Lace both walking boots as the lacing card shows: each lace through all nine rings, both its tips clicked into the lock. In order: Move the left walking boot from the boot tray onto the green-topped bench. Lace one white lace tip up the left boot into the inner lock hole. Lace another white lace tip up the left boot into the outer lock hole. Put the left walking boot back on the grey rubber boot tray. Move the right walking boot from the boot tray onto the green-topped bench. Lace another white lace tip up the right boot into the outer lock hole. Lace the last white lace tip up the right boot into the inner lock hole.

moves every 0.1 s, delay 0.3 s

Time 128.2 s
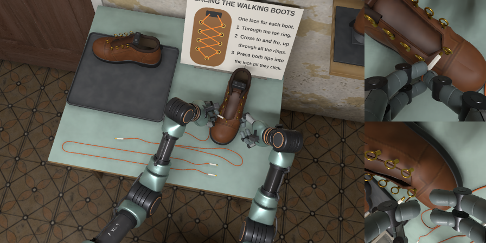C568 R556816368456576547522560423009t500486629i512512630m488512631e559811276 L532818382554580526518520404000t500506647i512494648m488495648e469813307

hold
hold
hold
hold
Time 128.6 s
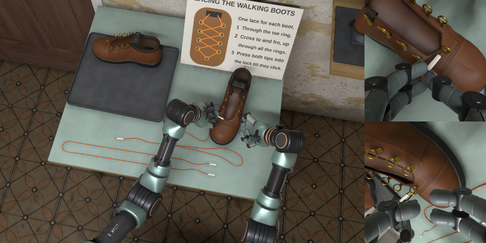C568 R556815368455576547522561424009t500486629i512512630m488512631e559811276 L532819382554580526518520404000t500506647i512494648m488495648e469813306

R499500499
hold
hold
hold
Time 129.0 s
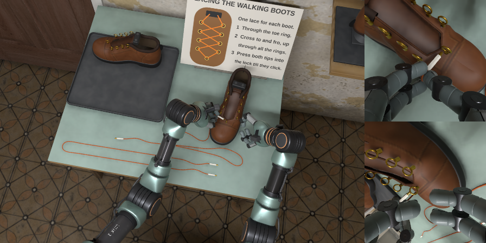C568 R556815368455576547522561424009t500486629i512512630m488512631e559811276 L532819382554580526518520404000t500506647i512494648m488495648e469813306

L499499499500500499500
L499500498499500498500
hold
L500501498499500498500
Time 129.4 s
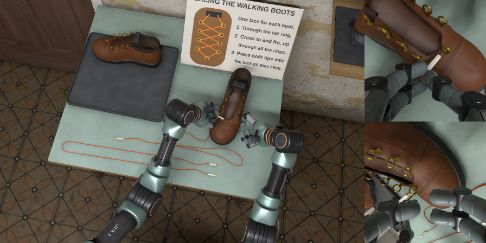C568 R556816368455576547522561424009t500486629i512512630m488512631e559811276 L532819382554580526518520404000t500506647i512494648m488495648e469813306

L503502497
L506503496499500499500
L508502496
L509503495
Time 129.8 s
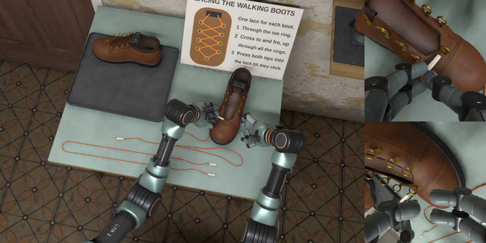C568 R556816368455576547522561424009t500486629i512512630m488512631e559811276 L532819382555579525518518403000t500506647i512494648m488495648e468814306

L509503495
L509503495
L506502497
L504501498
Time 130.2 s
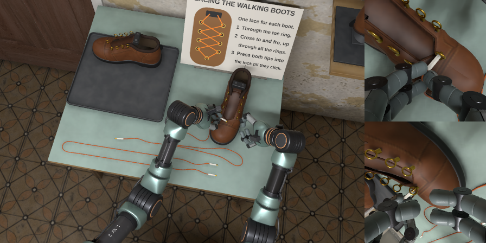C568 R556816368455576547522561424009t500486629i512512630m488512631e559811276 L535821381556579525518517403000t500506647i512494648m488495648e470814305

hold
hold
hold
Lt500494497i500505498m500505498
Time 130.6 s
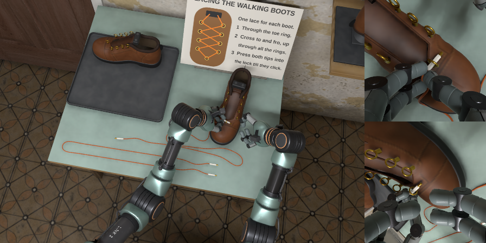C568 R556816368455576547522561424009t500486629i512512630m488512631e559811276 L538822379556579525518517403000t500506647i512494648m488495648e471814304

Lt500499498i500501498m500500498
Lt500505499i500495499m500495499
Lt500507499i500494499m500493499
Lt500508500i500493500m500493500
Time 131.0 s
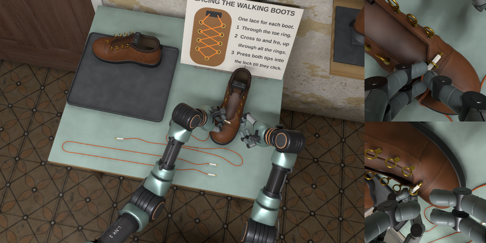C568 R556816368455576547522561424009t500486629i512512630m488512631e559811276 L538822379556579524518517403000t500506647i512494648m488495648e471814304

Lt500505500i500496500
Lt500501500m500498500
hold
L499498499
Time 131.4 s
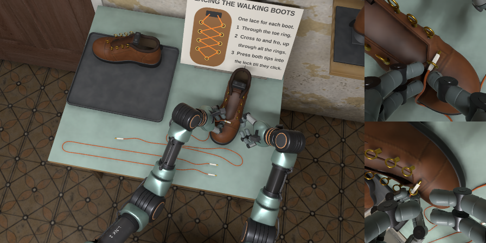C568 R556816368455576547522561424009t500486629i512512630m488512631e559811276 L538822379556579524518517403006t500512646i512489646m488490646e471814304

L497496498
L495493498
L492490497499500499500
R498500501499500498500 L490487499496501498500t500509500i500492500m500492500
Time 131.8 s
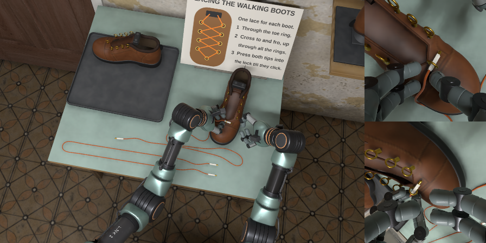C568 R556816368455576547522561424009t500486629i512512630m488512631e559811276 L538822379556579524518517403009t500513646i512487647m488488646e471814304

R495501503497500494500 L488485503491504496500t500514500i500487500m500486500
R491504507495500489500 L487484508485506494500i500488500
R487507512493500484500 L486484510481508492500
R486509514492501481500 L487486510481508492500m500497500
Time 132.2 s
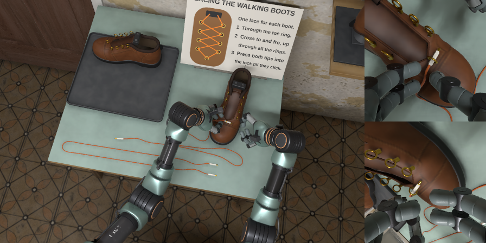C568 R556816369456577546523560423009t500486629i512512630m488512631e558810277 L535818379558579521518513402016t500517646i512484647m488484646e468812308

R486508514492501479500 L489487509483507492500
R487508512492501480500 L492489507486505493500
R491505508495501486500 L495494502
R495503503497500491500 L498497499497501499500
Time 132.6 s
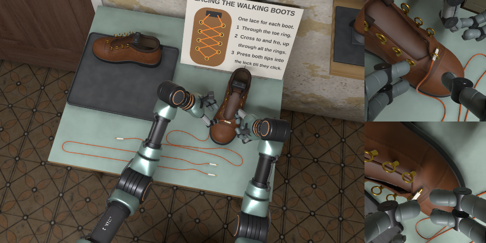C568 R551820374475590537534544417009t500486629i512512630m488512631e548799283 L531813383565575493507486401036t500527646i512474647m488474646e460794320

R498501500
hold
hold
hold
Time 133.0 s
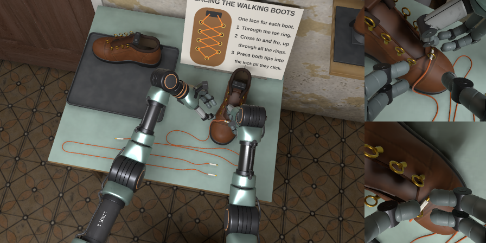C568 R549823378492595529541530414009t500486629i512512630m488512631e543792285 L529810385568571483502475403036t500527646i512474647m488474646e458786323

hold
hold
L500499497
hold
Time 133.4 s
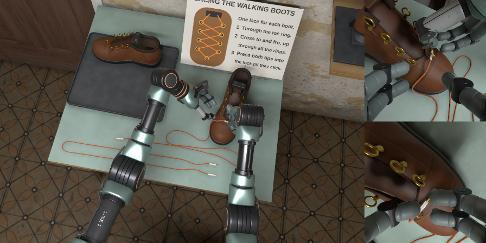C568 R548823378492595529541530414009t500486629i512512630m488512631e543792285 L529810385568571483502475403036t500527646i512474647m488474646e458787323

hold
R500499498500501500500
R500501499499503499500
R500503499498505497500
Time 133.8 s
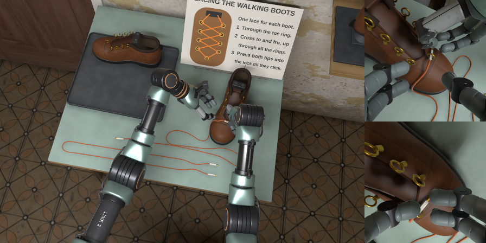C568 R548823378492595529541530414009t500486629i512512630m488512631e543792285 L529810384568571483502475403036t500527646i512474647m488474646e458787323

R500505500498506497500
R500507500498505497500
R501507500
R500505500
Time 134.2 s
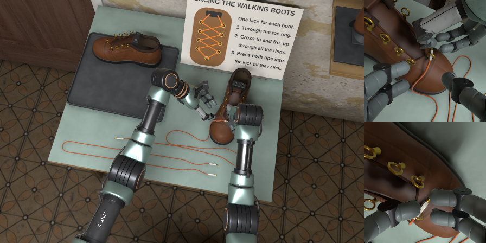C568 R549823378495596528538528412009t500486629i512512630m488512631e543791286 L529810384568571483502475403036t500527646i512474647m488474646e458787323

hold
hold
hold
Rt500505500i500495500m500495500
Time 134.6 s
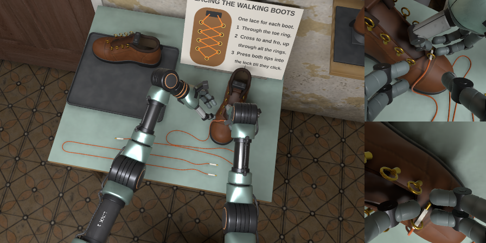C568 R549826379498596526534525410009t500486629i512512630m488512631e542789286 L529810384568571483502475403036t500527646i512474647m488474646e458787323

hold
Rt500505500i500495500m500495500
Rt500504500i500495500m500495500
Rt500504500
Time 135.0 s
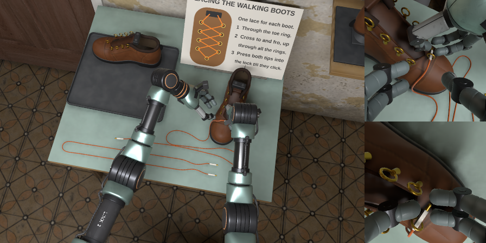C568 R549827379498596526534525410007t500487629i512511631m488511631e542789286 L529810384568571483502475403036t500527646i512474647m488474646e458787323

Rt500500499i500499499m500498499
Rt500502498i500499499m500497498
Rt500503497i500498498m500497497
Rm500497498
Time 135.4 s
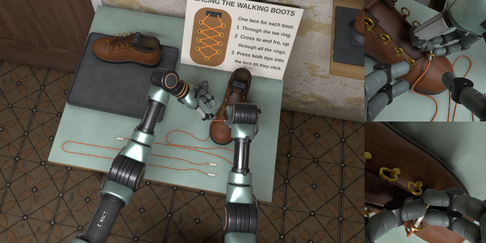C568 R549827379498596526534525410000t500493630i512505631m488506631e542789286 L529810384568571483502475403036t500527646i512474647m488474646e458787323

Ri500498499m500496498
Rt500503498
R501499497
hold
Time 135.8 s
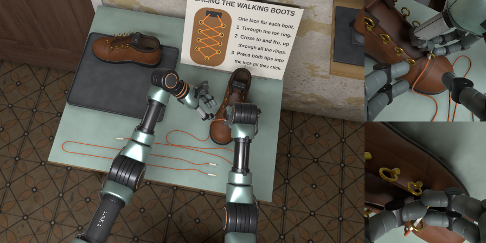C568 R549827379498596526534525410000t500493629i512504629m488506630e542789286 L529810384568571483502475403036t500527646i512474647m488474646e458787323

hold
hold
hold
hold
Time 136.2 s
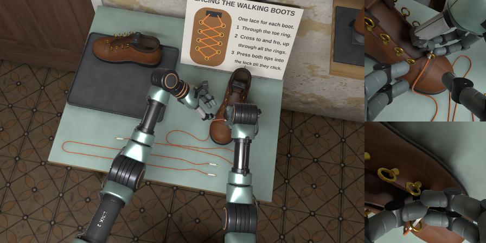C568 R549827378498596526534525410000t500493629i512503629m488505630e542790286 L529810384568571483502475403036t500527646i512474647m488474646e458787323

hold
hold
hold
hold
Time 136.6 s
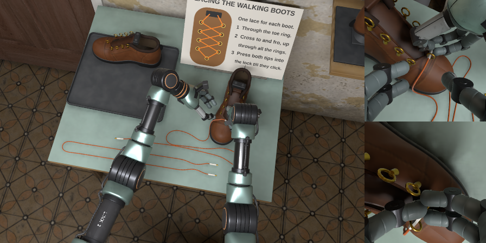C568 R549827378498596526534525410000t500493629i512503629m488505630e542790286 L529810384568571483502475403036t500527646i512474647m488474646e458787323

hold
hold
hold
R501498497499502499500
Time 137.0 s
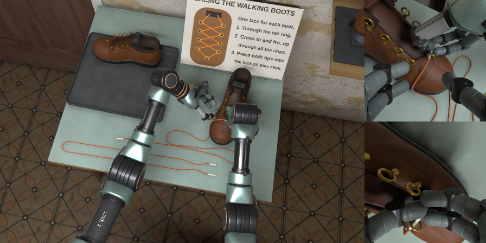C568 R549827378498596526534525410000t500493629i512503629m488505630e542790286 L529810384568571483502475403036t500527646i512474647m488474646e458787323

R501498496499505497500
R502498493498508495500
R502498491497510493500
R504497491497512492500
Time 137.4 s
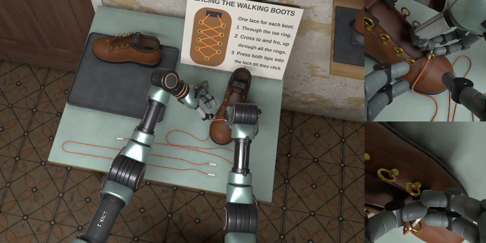C568 R549826378500597525533524409000t500493629i512503629m488505630e542789286 L529810384568571483502475403036t500527646i512474647m488474646e458787323

R504497490497513492500
R505496489497512493500
R506495489498510494500
R508495489498507495500 L501498496502499501500
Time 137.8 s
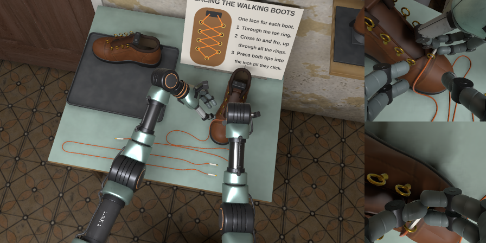C568 R551826375513597520520517404000t500493629i512503629m488505630e538789286 L529810384568571483502475403036t500527646i512474647m488474646e458787323

R508495489499503497500 L503496495503499504500
R507493492503500500500t500502499m500497498 L507495493505498509500
R505491497508496504500t500501500i500501501m500498499 L511491491508497513500
R502490503514492507500 L515490489510496516500
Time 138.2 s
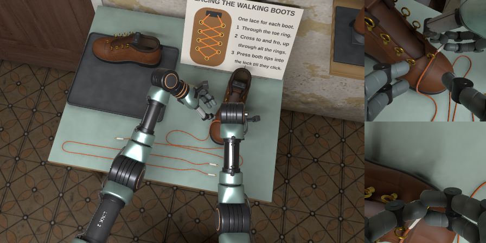C568 R553825372522596515510513401000t500493629i512503629m488505630e537790286 L529810384568572484503476403036t500527646i512474647m488474646e458788322

R499489509520490509500 L516489489511496517500
R497491511522489510500 L516490489512495518500
R497492511522488510500 L515492490511496517500
R498494508518490508500 L514496492509496514500
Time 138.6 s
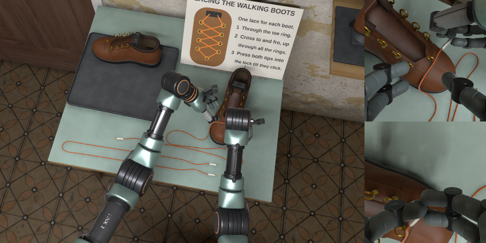C568 R555821372515594530515528405000t500493629i512504630m488505630e537803282 L533808381554584497511490401036t500527646i512474647m488474646e468788317

R499496505513493506500i500499500 L512502495507497510500
R498498502507497504500 L510508497504498505500
L508511498502499502500
R499499500 L506512499501500501500
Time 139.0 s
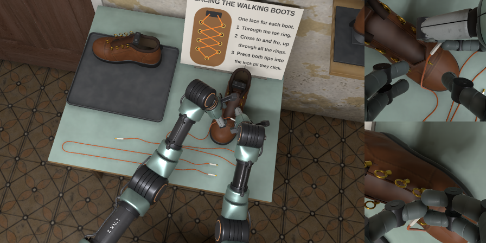C568 R554818377499582557523555420000t500493629i512504630m488505630e539813278 L539806378534593513517508402036t500527646i512474647m488474646e477785311

L506510499501500501500
L505507499
L503504499501500500500
hold
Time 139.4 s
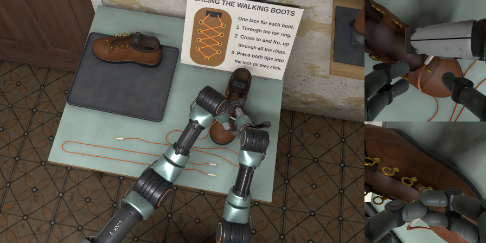C568 R553818378496580560523559423000t500493629i512504630m488505630e540814277 L543810378531594517518512402036t500527646i512474647m488474646e479785310

hold
hold
hold
hold
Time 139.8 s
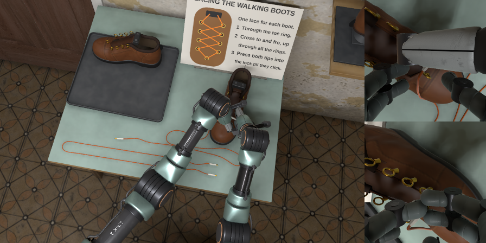C568 R553818378496580560523559423000t500493629i512504630m488505630e540814277 L544812378530594518518513402036t500527646i512474647m488474646e479785310

R499499499 L498499499
R499499500
hold
hold
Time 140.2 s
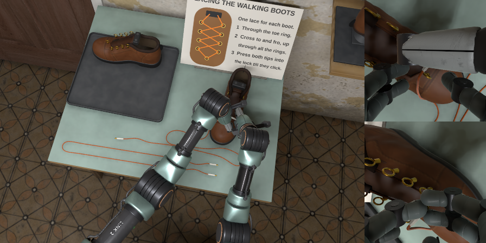C568 R553818378496580560523559423000t500493629i512504630m488505630e540814277 L544812378531594518518513402036t500527646i512474647m488474646e479786310

hold
L499500499499501498500t500491500i500508500m500508500
L498500500498502495500t500498500i500501500m500501500
L497501502496503492500t500495498i500504499m500504499
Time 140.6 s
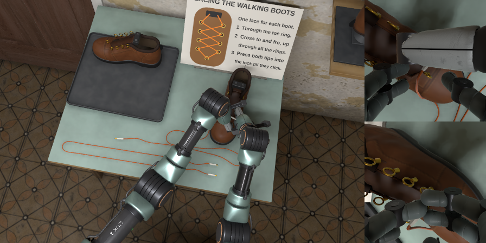C568 R553818378496580560523559423000t500493629i512504630m488505630e540814278 L544812378531594517518513402036t500527646i512474647m488474646e479786310

L497502502495504489500t500495500i500505500m500505500
L496503502494505488500t500496500i500505500m500504500
L496503502495505488500t500497501m500504501
L497503502495505489500t500499500i500501500m500501500
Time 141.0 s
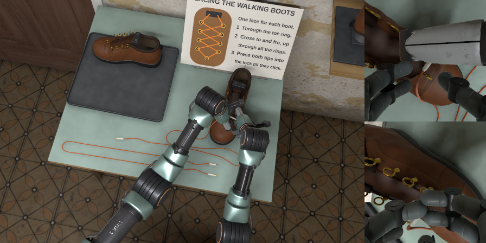C568 R553818378496580560523559423000t500493629i512504630m488505630e540814278 L544813379537592514516508402028t500523645i512478646m488477646e477787311

L497503501495504491500t500497499i500502499m500502499
L498501500497503494500t500498500i500503500m500503500
L499500499499501497500t500498500i500502500m500502500
L500499498t500498501i500502501
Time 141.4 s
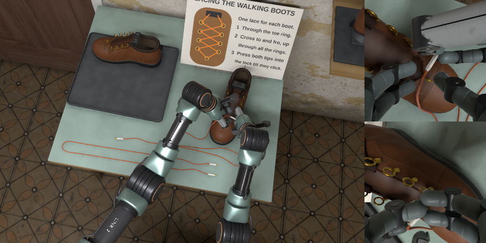C568 R553818378496580560523559423000t500493629i512504630m488505630e540814278 L543814380553585501508496400019t500518645i512482646m488482647e471789315

Lt500496500i500504500m500505500
Lt500495500i500505500
Lt500495500i500505500m500505500
Lt500495500i500505500m500505500
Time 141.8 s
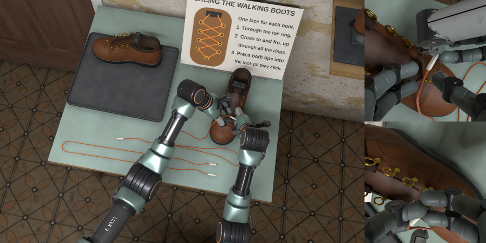C568 R553818378496580560523559423000t500493629i512504630m488505630e540814278 L543815380556583499507494400014t500515646i512485647m488484646e470790316

Lt500495500i500505500m500505500
Lt500495500i500505500m500505500
Lt500495500i500505500m500505500
Lt500495500i500506500m500505500
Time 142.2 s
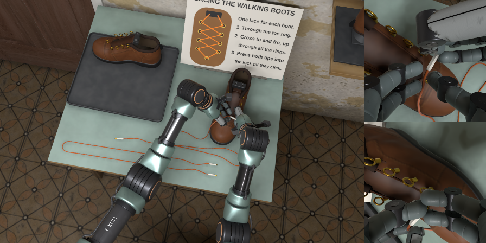C568 R553818378496580560523559423000t500493629i512504630m488505630e540814278 L543815380556583499507494400002t500509645i512491647m488490647e470790316

Lt500494499i500507499m500506499
Lt500497499i500503499m500503499
Lt500493497i500506497m500506498
Lt500491496i500508497m500507497
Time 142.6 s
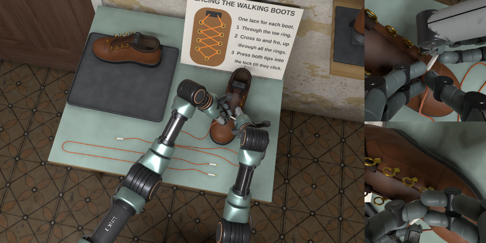C568 R553818378496580560523559423000t500493629i512504630m488505630e540814278 L543815380556583499507494400000t500507647i512493648m488493647e470790316

Rm500499500 Lt500493497i500506498m500506498
Lm500505498
Rt500499500i500501500m500501500 Li500506497
Rt500497500i500502500m500502500
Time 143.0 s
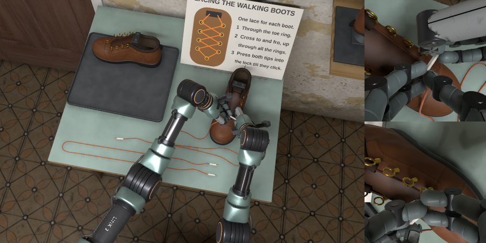C568 R553818378496580560523559423000t500493629i512504630m488505631e540814278 L543815380556583499507494400000t500506647i512494648m488495648e470790316

Rt500496500i500504500m500504500
Rt500495500i500505500m500505500
Ri500506500m500506500
Ri500505500m500504500
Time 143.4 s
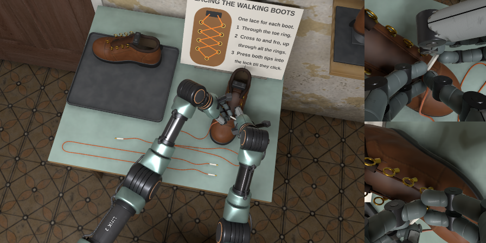C568 R553818378496580560523559423000t500492629i512505630m488506631e540814278 L543815380556583499507494400000t500506647i512494648m488495648e470790316

hold
Rt500499500i500502501
Lt500493497
R502498497
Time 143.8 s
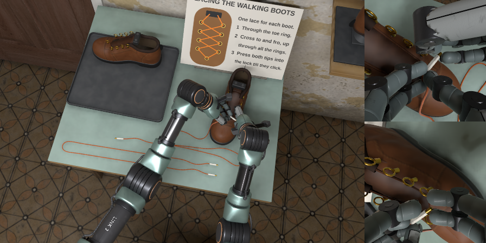C568 R553818378496580560523559423007t500487629i512511630m488512631e540814278 L543815380556583499507494400000t500506647i512494648m488495648e470790316

R505497494
R510495490
R514491486501498499500
R514488484502492498500 L498498498
